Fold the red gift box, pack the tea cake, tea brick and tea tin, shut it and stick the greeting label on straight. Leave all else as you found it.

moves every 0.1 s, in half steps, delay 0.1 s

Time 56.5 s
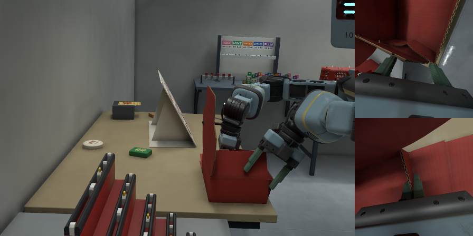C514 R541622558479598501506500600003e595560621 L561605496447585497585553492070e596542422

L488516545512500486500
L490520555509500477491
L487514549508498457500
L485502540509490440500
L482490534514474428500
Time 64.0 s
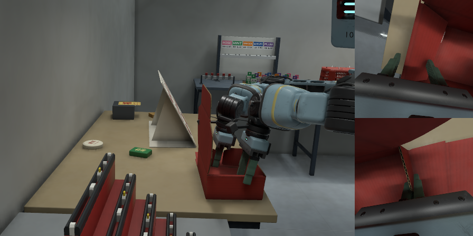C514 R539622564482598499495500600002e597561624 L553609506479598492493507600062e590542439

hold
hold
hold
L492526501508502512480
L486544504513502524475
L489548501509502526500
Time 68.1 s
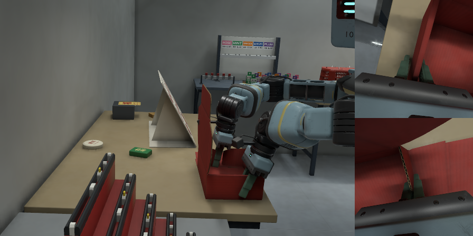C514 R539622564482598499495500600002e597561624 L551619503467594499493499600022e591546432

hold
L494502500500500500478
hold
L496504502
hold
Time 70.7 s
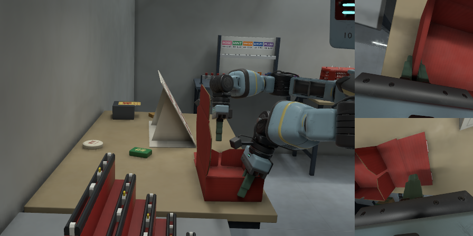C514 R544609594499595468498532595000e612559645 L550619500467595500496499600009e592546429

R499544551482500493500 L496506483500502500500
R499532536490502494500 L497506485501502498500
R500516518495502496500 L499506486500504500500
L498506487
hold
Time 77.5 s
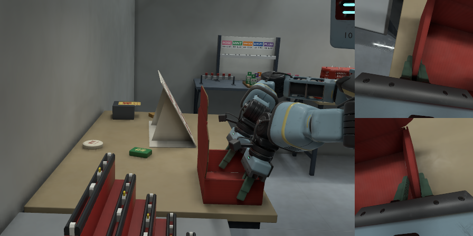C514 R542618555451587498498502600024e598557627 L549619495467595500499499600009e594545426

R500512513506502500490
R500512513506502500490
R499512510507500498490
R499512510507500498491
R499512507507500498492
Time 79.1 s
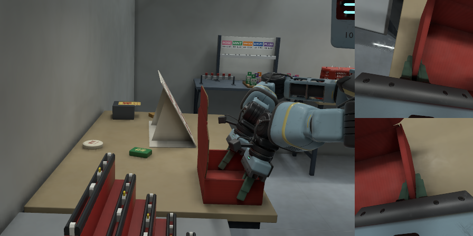C514 R542620557451587500498499600010e598558627 L549619495467595500499499600009e594545426

hold
hold
hold
R490534502502500504500 L496494502
R492512504503500500500e498496496 L493478499498500499500
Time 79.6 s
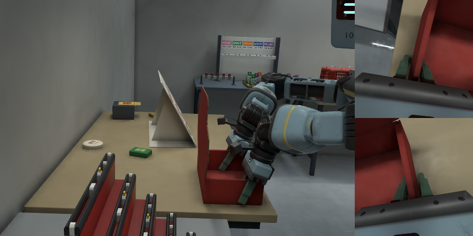C514 R543621556453588499498500600025e598559627 L550620495467595501499498600025e594546425

R492484504502500494506e498480496 L491458498498502496507
R493446502502500488500e498466496 L493440499498502487500
R501412498501500477507e495456488 L498432499498500480508
R503406500503502466500e489454473 L500432500501500477500
R501416498501500462503e487458466 L498440499502500476503
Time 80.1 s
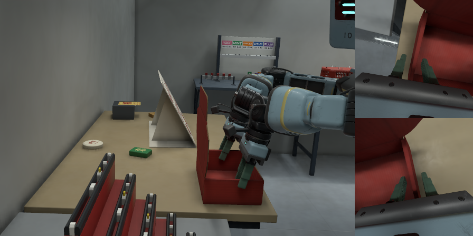C514 R542608557468595500498499600037e597552625 L549606495478597500499500600037e595540426

R500434497500500466500e489468467 L498452499501500477500
R500456500501500474500e489478470 L502466501499500483500
R500476500500500487500 L502480501
hold
R500502500500500500500 L498502499500500500500
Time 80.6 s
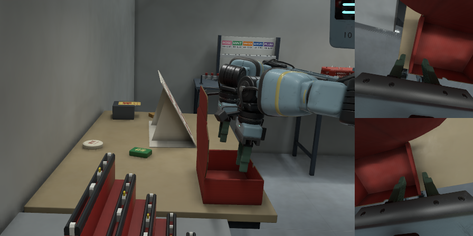C514 R542595557491600501498499600040e595544618 L549596495492600500499500600040e594536429

R500502500
hold
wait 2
L503500500
hold
R502500501
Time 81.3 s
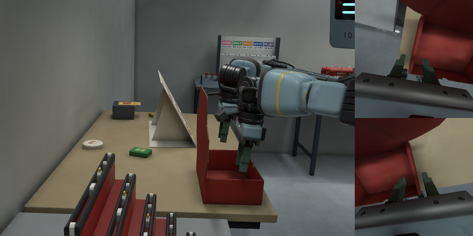C514 R542595557491600501498499600040e595544618 L549596495492600500499500600040e594536429

hold
hold
R517492511499486502508 L491490479500498500507
R533482526499474504519 L484476457497496500517
R544472535496466507500 L476464438497494500500
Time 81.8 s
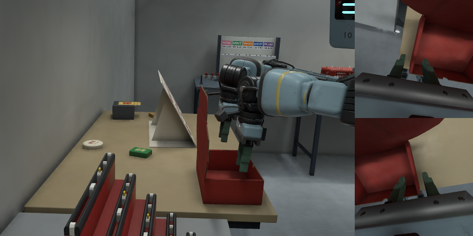C514 R544594558491600500494500600048e596544620 L548596493492600500499500600041e595536428

R548470536496462507507 L471458426496490499514
R544476532498466506500 L464454415497482495500
R535482524497474503500 L463450411498474490512e512482489
R518490513499486502500 L460452408496466489500
L459454413496462489509
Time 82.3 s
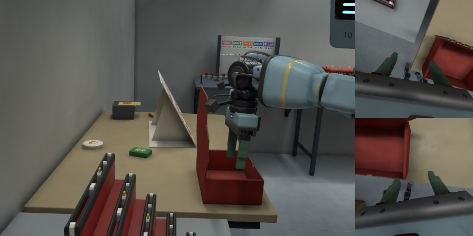C514 R555588566486599494466501594066e605543635 L540585475495600497488503599076e599533422

L461460420492462494500
L463466429488464498505
L470476446489470501500
L475482458490478502500
L487490476493488502500
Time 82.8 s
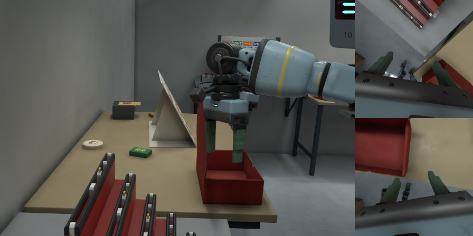C514 R556587567486599493462501593066e605543636 L529573453503599489453511588096e597530427

hold
hold
hold
R500494500e496518499 L499496502e496512499
R500482500e488550492 L500486500497502500500e486540498
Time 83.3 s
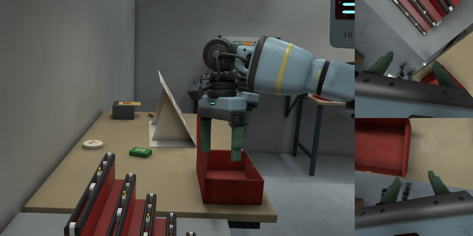C514 R556587567486599493462501593066e605543636 L527572450503599487449513585096e596530429

R500472500e484564484 L501472498e481552504
R499472502e487562476 L500470497500498500500e487530510
R500484500e489560473 L500482500503498500500
R500498500e492550478 L500496503
Re496526489 L500504500
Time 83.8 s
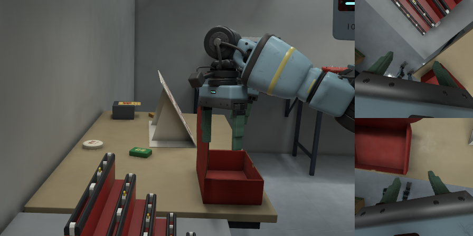C514 R556581567485599493462501593066e602558631 L527566450503599487449513585096e593537430

hold
hold
hold
B501499500
B503496499
L499500502 B506491498
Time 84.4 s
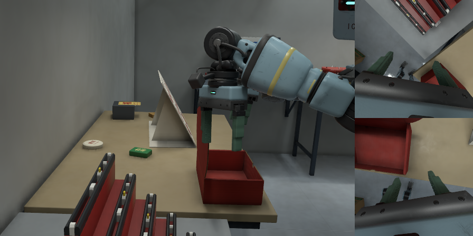C514 R556581567486599493462501593066e601561630 L527566450503599487449513585096e593537430

B509485496
B512480495
B515476494
B517473494
B519470493
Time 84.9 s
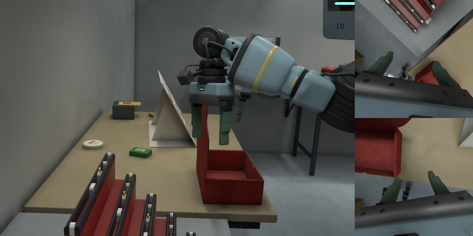C514 R552581576485599493464501593066e598561640 L521566459503599487450513586096e587537441

B521467492
B522465491
B523464491
B523464491
B523463492
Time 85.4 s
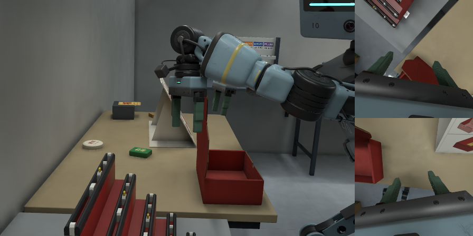C514 R542581600485599494467501594066e590561661 L507566485502599487453513587096e573537462

B522464492
B522465492
B521468492
B519470492
B516474493
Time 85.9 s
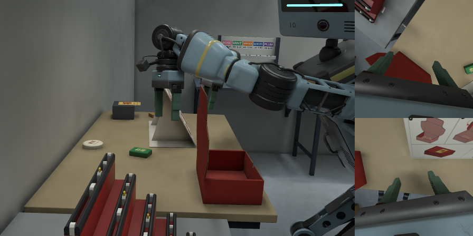C514 R533581625485599494470501595066e583561684 L494566510502599487456513589096e559537486

B514477494
B512481496
B509485497
B506491498
B503496499
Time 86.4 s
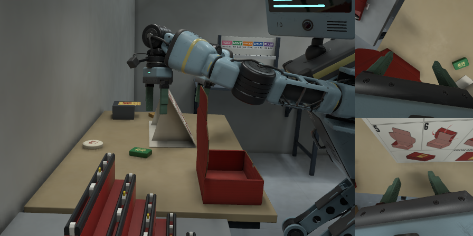C514 R528581640485599494472501596066e579561698 L487566526502599487457513590096e552537500

L503500497500500500500
B500499500
L500500500 B501498499
B502497499
B503496499
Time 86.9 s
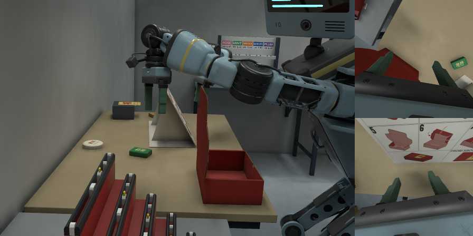C514 R527581641485599494472501596066e579561699 L487566528502599486458513590096e551537502

B503496499
B503495499
B504494499
B504493498
B505493498
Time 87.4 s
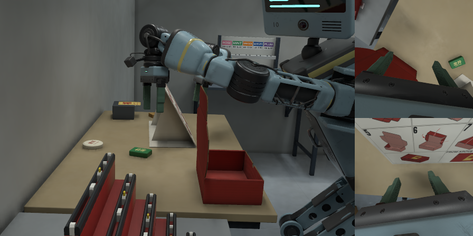C514 R526581644485599495472501596066e578561702 L485566531501599486458513590096e549537505

B505493498
B505492498
B505491498
B505491498
B506491498
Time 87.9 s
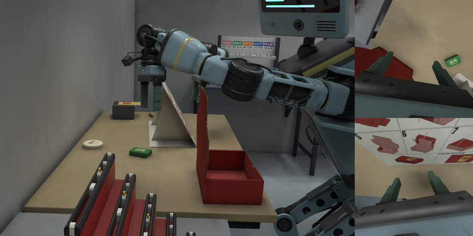C514 R524581650485599495473501596066e576561708 L482566537501599486459513590096e546537511

B506492498
B506491498
B505491498
R502500501 B505491498
B506492498
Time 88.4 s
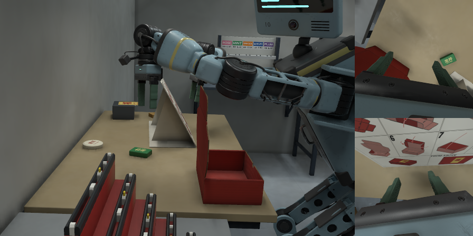C514 R522581656485599495474501596066e575561713 L479566544501599486459513591096e543537517

B506492498
B505492498
B504493498
B504493498
B504494498
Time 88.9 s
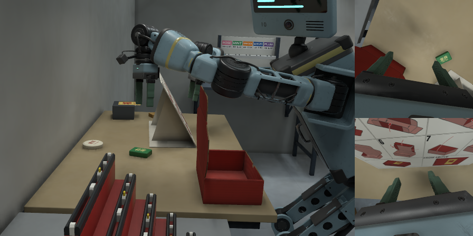C514 R521581662485599495474501597066e574561719 L477566550501599486460513591096e540537522

B504495499
B503495499
B502496499
B502497499
B502497499
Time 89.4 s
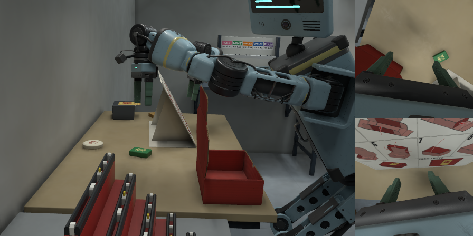C514 R519581666485599495475501597066e573561722 L475566554501599486461513591096e538537526

hold
hold
hold
hold
B501499500
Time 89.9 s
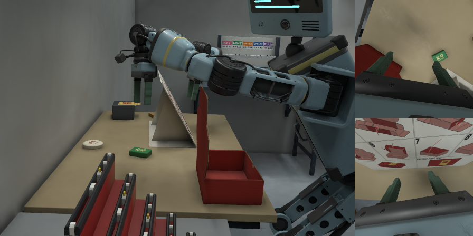C514 R519581667485599495475501597066e573561723 L475566555501599486461513591096e538537527

hold
B501498500
hold
B501498500
B501498499
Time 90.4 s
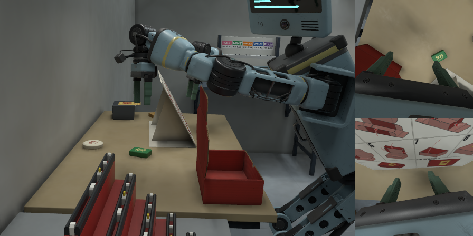C514 R519581668485599495475501597066e572561724 L474566556501599486461513591096e538537528

B502498499
B502497499
B502497499
B502497499
B502497499
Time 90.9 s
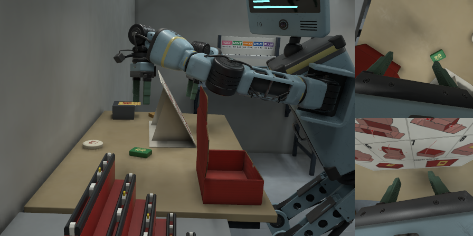C514 R518581670485599495475501597066e572561726 L473566558501599486461513591096e537537529

B502496500
B503496500
B503496499
B502496498
B502496499
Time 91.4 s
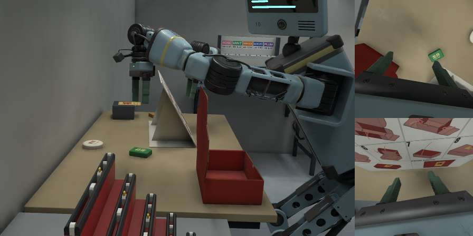C514 R518581672485599495476501597066e571561728 L472566560501599486461513591096e535537532

B503496499
B503495499
B503495499
B503495499
B503496499
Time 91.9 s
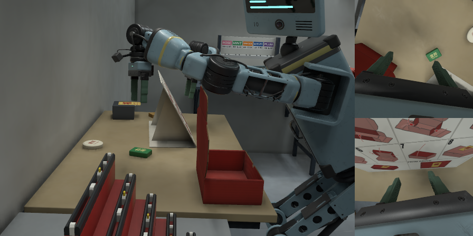C514 R517581675485599495476501597066e571561731 L471566564501599486462513591096e534537535

B503496499
B503496499
B503495499
B503495499
B503496499
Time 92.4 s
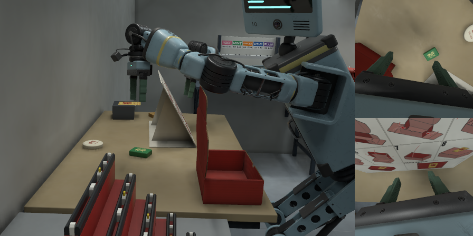C514 R516581678485599495476501597066e570561734 L470566567501599486462513592096e533537538

B503496499
B502496499
B502496499
B502496499
B503496499
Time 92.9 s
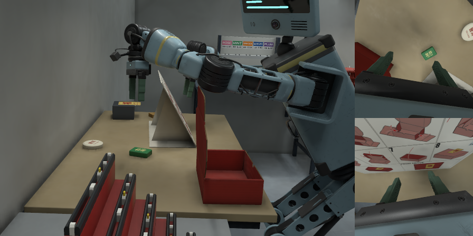C514 R515581681485599495477501597066e569561737 L468566570501599486462513592096e531537541

B503496499
B502497499
B501497499
B502497499
B502497499
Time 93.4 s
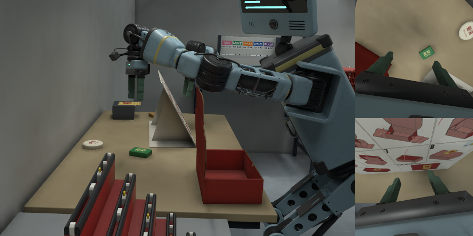C514 R514581684485599495477501597066e569561739 L467566573501599486463513592096e530537544

hold
B501498500
hold
B501499500
B501499499
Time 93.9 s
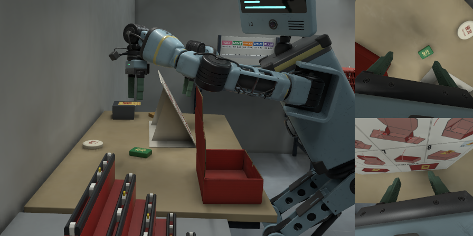C514 R514581685485599495477501597066e569561740 L467566574501599486463513592096e529537545

hold
hold
B500499500
hold
B501498500
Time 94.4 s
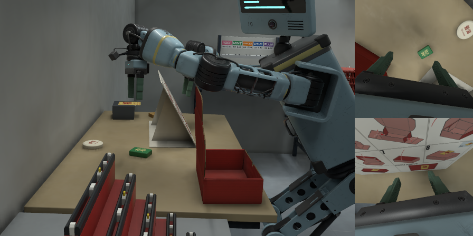C514 R514581686485599495478501597066e569561741 L466566575501599486463513592096e529537546

B502497500
B503496499
B504495499
B504494498
B504494498
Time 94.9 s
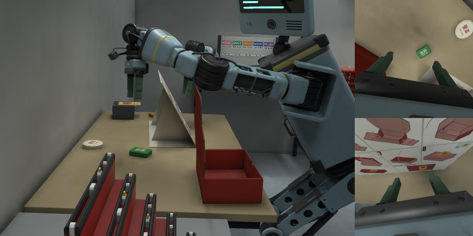C514 R513581688485599495478501597066e568561743 L466566578501599486463513592096e528537548

B504493498
B505492498
B506491498
B506491498
B505491498
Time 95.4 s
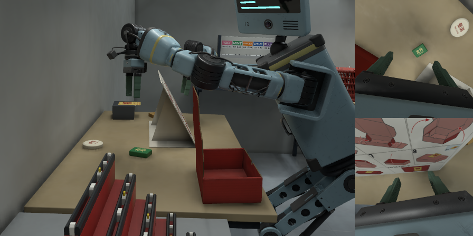C514 R512581693485599496478501598066e567561748 L464566583501599486464513592096e526537553

B505492498
B505492498
B505492498
B505493498
B504494499
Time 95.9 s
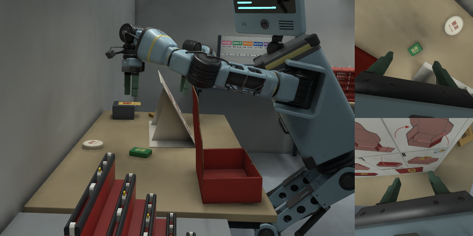C514 R510581700485599496479501598066e566561754 L461566590501599486465513593096e523537559

B504494499
B503495499
B502496499
B502497499
hold
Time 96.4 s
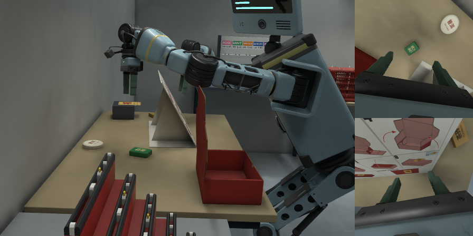C514 R509581703485599496480501598066e565561757 L459566594501599486465513593096e522537563

B501499500
B503495499
B507488497
B512482495
B516476494
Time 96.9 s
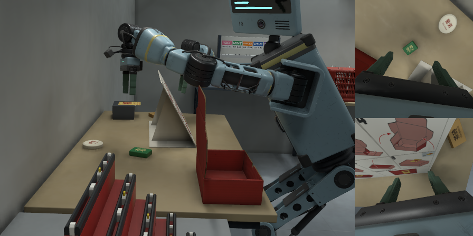C514 R509581706484599496480501598066e565561761 L458566597500599487465513593096e520537566

B518471493
B520468493
B521466492
B522466492
B521467492
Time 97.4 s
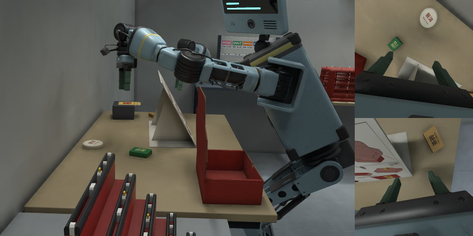C514 R504581728484599496483501598066e561561780 L451566620500599486468513594096e512537587

B520468492
B518471493
B515475494
B512481495
B508487497
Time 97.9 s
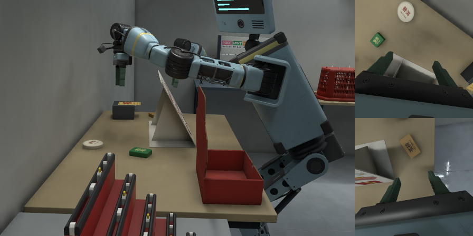C514 R500581750484599496485501599066e559561800 L443566644500599486471513595096e503537609

B504494499
hold
hold
hold
hold
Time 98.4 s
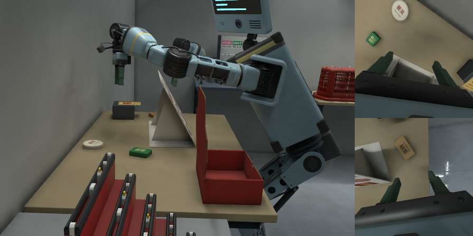C514 R499581754484599497486501599066e558561804 L442566648500599486471513595096e502537613

R497500500500498500500 L498502499499500502500
R484494491499486504500e499482502 L487512481497502510500e505500473
R469488481497472510500e499464504 L475526461496506520500e508504447
R457484477496460515500e496466499 L467538443495508527500
R453482476496454517500e491480492 L459550434495512530500
